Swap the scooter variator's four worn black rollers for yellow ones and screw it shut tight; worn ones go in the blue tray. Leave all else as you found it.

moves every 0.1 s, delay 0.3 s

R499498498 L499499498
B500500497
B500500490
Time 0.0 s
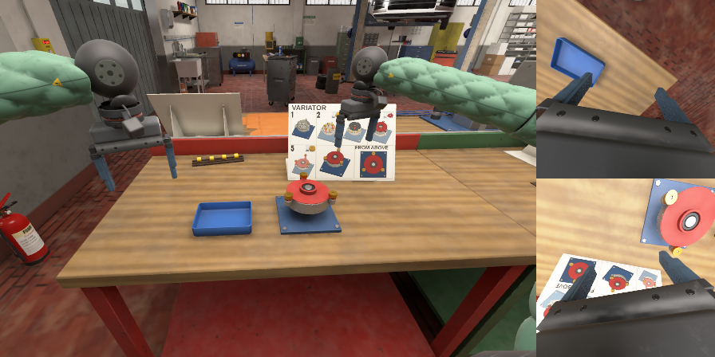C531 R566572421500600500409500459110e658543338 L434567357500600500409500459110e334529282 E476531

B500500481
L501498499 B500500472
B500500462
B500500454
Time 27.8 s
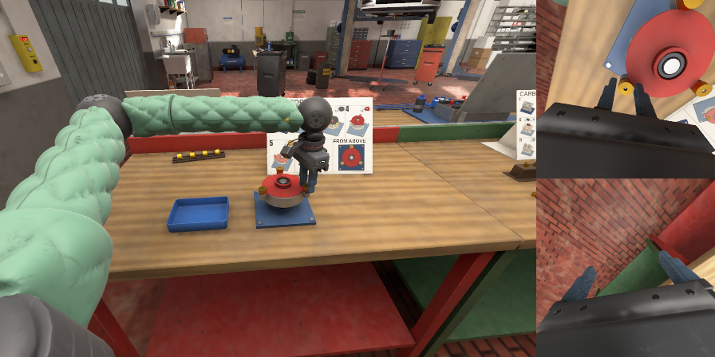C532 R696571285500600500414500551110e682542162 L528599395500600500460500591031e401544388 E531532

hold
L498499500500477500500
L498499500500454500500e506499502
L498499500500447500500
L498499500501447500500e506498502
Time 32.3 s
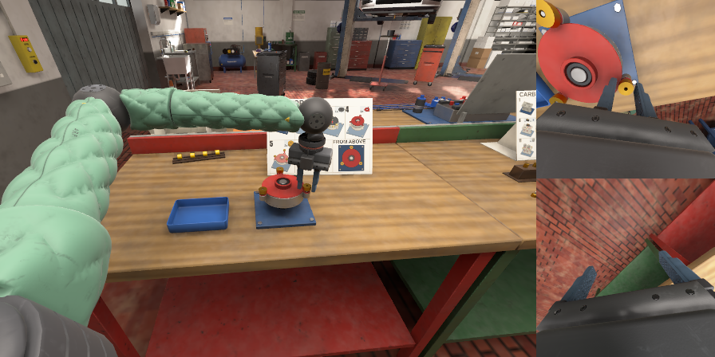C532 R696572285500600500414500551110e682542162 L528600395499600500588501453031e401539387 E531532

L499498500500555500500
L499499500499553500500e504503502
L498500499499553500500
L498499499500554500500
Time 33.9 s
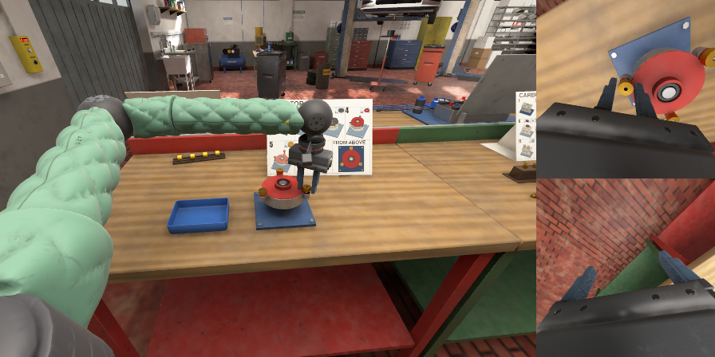C532 R696572285500600500414500551110e682543162 L528600395500600500418500557031e401545388 E531532

L498499500500508500500
L498499500
L498499500500493500500
L498499500500473500500e506499502
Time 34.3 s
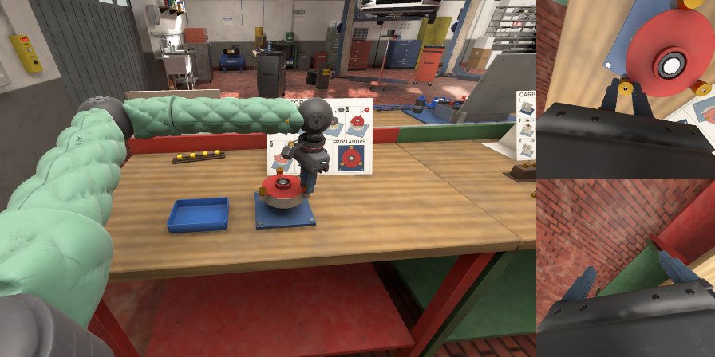C532 R696572285500600500414500551110e682542162 L528600395500600500459500591024e401545388 E531532

L498499500500454500500
L498499500500446500500e504496501
L498499500500445500500
L498499500500445500500
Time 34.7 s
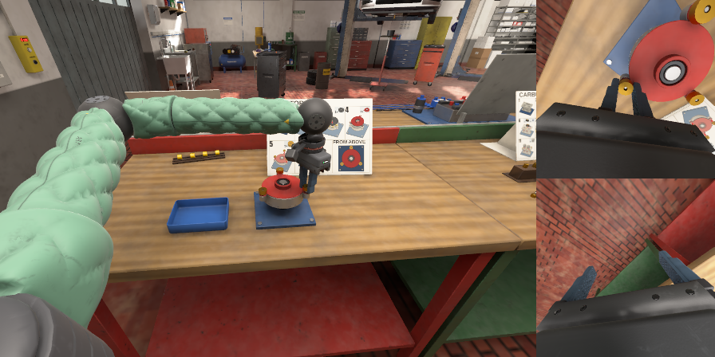C532 R696572285500600500414500551110e682543162 L528600395500600500437500578024e401545388 E531532

L498499500500445500500e505498502
L498499500501446500500
L498499500501445500500
L498499500500446500500e504497501
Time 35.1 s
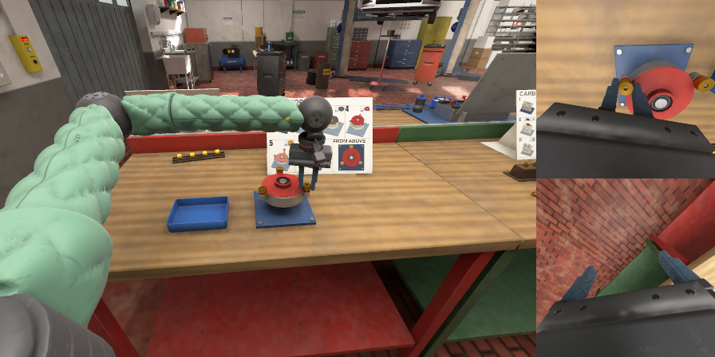C532 R696571285500600500414500551110e682542162 L528599395500600500400500507024e401543388 E531532

L498499500500447500500
L498499500501446500500
L498499500501445500500e505498502
L498499500500447500500
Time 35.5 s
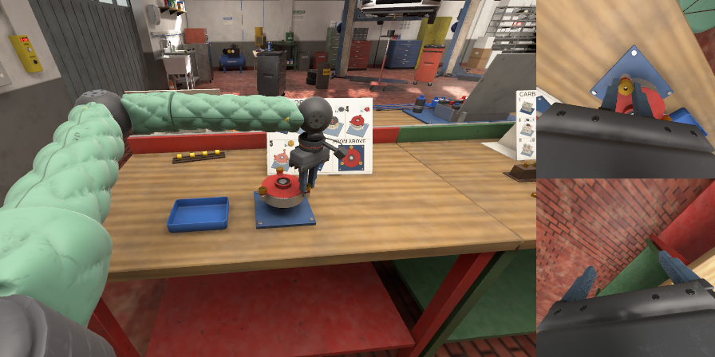C532 R696571285500600500414500551110e682542162 L528599395500600500427500432024e401541388 E531532

L498499500501446500500
L498499500501446500500e506498502
L498499500500447500500
L498499500501446500500e505495501
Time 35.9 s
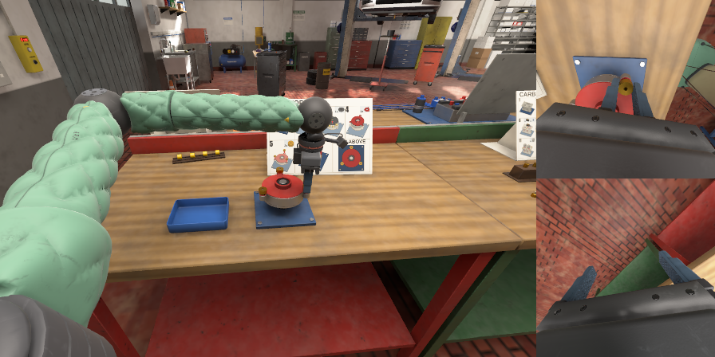C532 R696571285500600500414500551110e682542162 L528599395500600500500500400024e401541388 E531532

L498499500501446500500
L498499500500446500500
L498499500500446500500e506496502
L498499500500445500500
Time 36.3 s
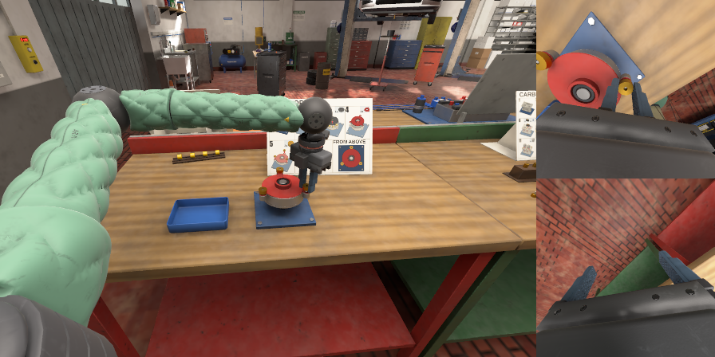C532 R696572285500600500414500551110e682542162 L528599395500600500565500424024e401539387 E531532

L499499500500446500500
L499498500500446500500e508498502
L498498500500447500500
L498497499501446500500e505494501
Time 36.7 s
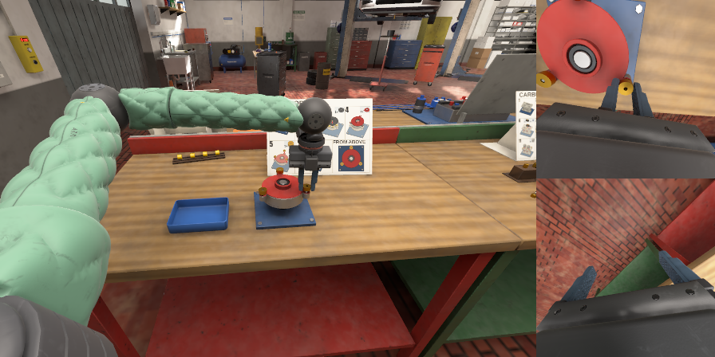C532 R696572285500600500414500551110e682542162 L528600395500600500600500507024e401538387 E531532

L498497500501448500500
L499497500500465500500
L499498499499486500500
hold
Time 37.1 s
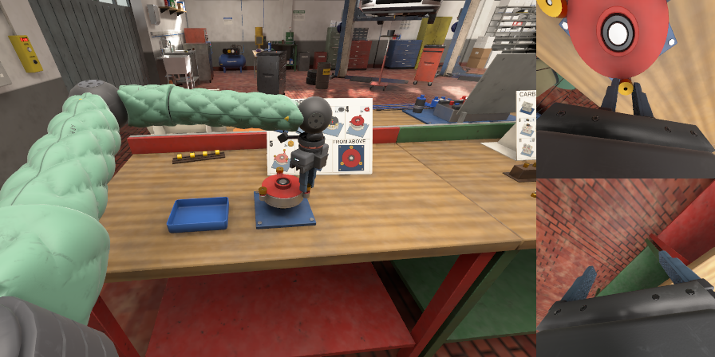C532 R696572285500600500414500551110e682542162 L528599395500600501564499577024e401536387 E531532

L498499499500500500500
hold
L499493500
L498486500
L495479501500507500500
